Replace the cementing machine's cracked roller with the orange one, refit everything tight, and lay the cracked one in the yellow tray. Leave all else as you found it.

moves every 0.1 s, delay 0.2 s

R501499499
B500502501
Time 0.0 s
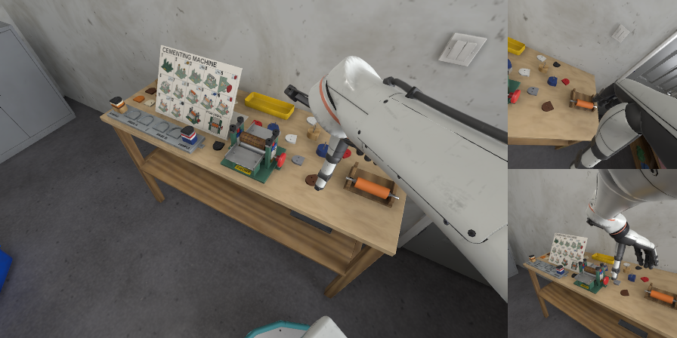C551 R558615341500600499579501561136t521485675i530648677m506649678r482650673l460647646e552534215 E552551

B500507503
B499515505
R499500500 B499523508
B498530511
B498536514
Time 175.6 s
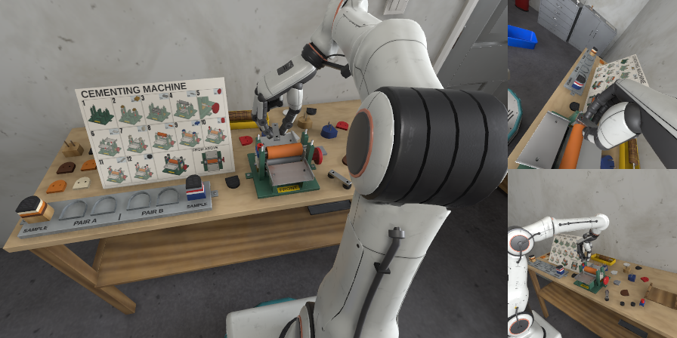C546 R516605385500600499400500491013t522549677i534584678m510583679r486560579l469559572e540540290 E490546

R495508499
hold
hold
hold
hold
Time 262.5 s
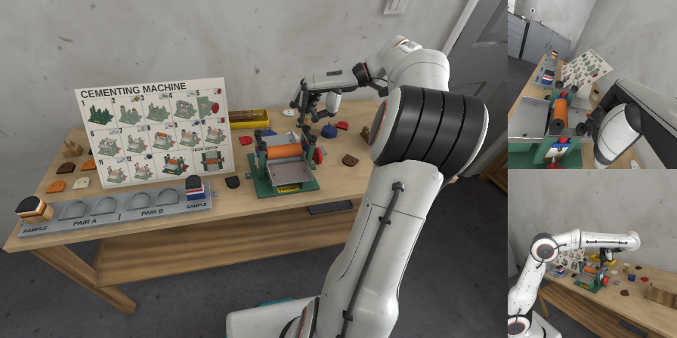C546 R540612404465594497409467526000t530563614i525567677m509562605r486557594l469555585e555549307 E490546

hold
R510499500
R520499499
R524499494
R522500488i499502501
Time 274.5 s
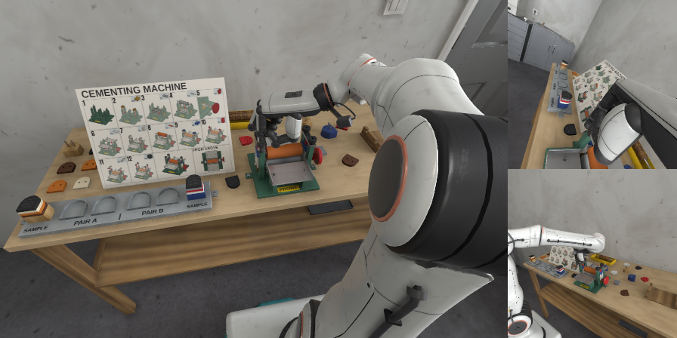C546 R508612375466594498409467526000t530562614i525564676m509562605r486557594l469555585e540536276 E490546

R521500515i499501500
R525500502
R523499491i500496499
R515500480
R504500474i500497499
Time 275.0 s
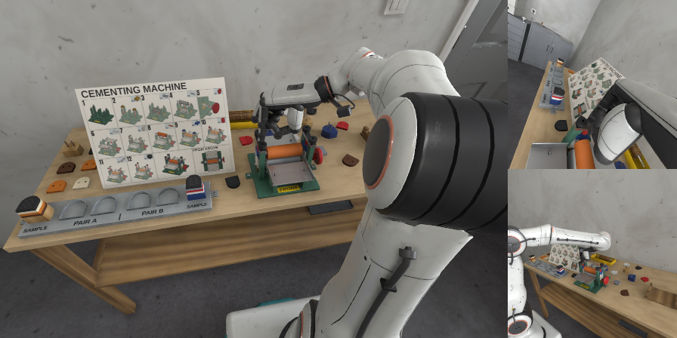C546 R512612383465594498409467526000t530563614i524573678m509562605r486557594l469555585e542538283 E490546

R490500476i500498499
R483500485i500499500
R480500497
R480499507i499503501
R488499517
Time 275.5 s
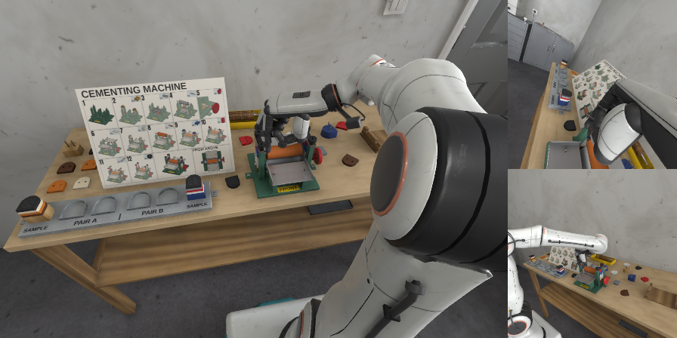C546 R512612374465594499409467526000t530563614i525565676m509562605r486557594l469555585e540536275 E490546

R497499523i499506502
R511500523i499503501
R520500515i500501500
R524500502i500501500
R523499491i500499500
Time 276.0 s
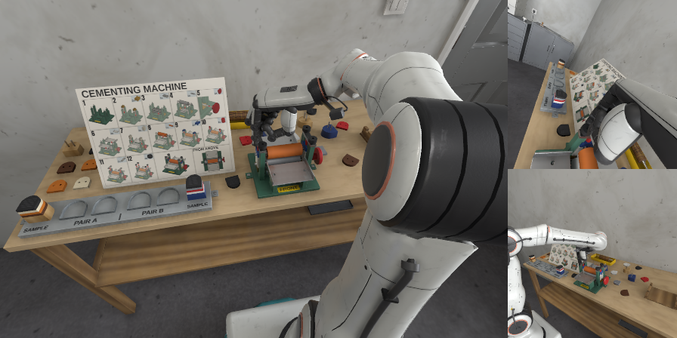C546 R508612382466594497409467526000t530563614i524573678m509562605r486557594l469555585e541537282 E490546

R514500481i501494499
R504500475
R489499473i501492498
R480499480i501496498
R478499496i500499500
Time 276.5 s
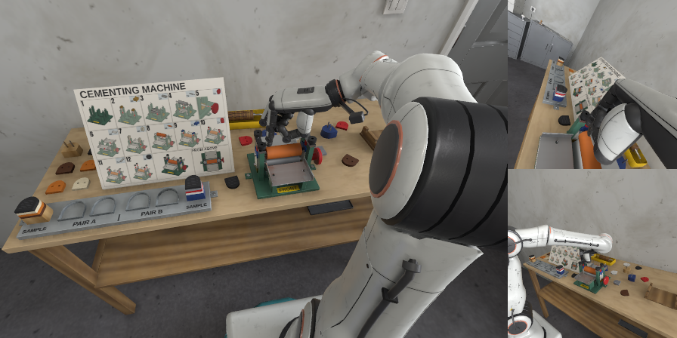C546 R516612376465594499410466527000t530563614i524569677m509562605r486557594l469555585e540537276 E490546

R480500509i500501500
R486499522i500499500
R494499531i500502501
R500500525i500499500
R502500509i500501500
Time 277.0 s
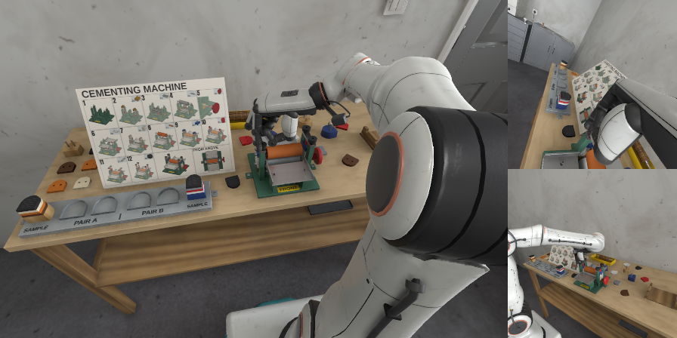C546 R506612378465594497409467526000t530563614i525566676m509562605r486557594l469555585e540537278 E490546

Ri499503501
hold
R502500499
R511500499
R521499498
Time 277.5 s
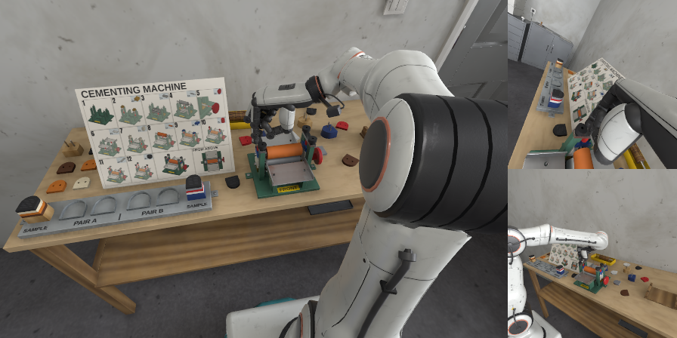C546 R506612384465594498409467526000t530563614i524569677m509562605r486557594l469555585e541538283 E490546

R524499494
R521500489
R513500481i501494498
R503500475i501495498
R490499474
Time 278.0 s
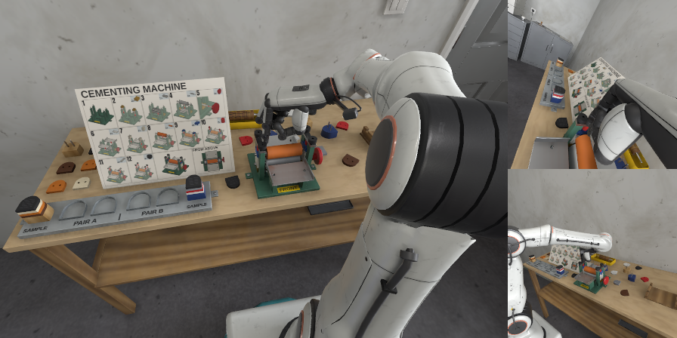C546 R515612382465594499410466526000t530563614i524571678m509562605r486557594l469555585e542538282 E490546

R483497479i500501501
R487486488
R495477499
R495479518
R490489534
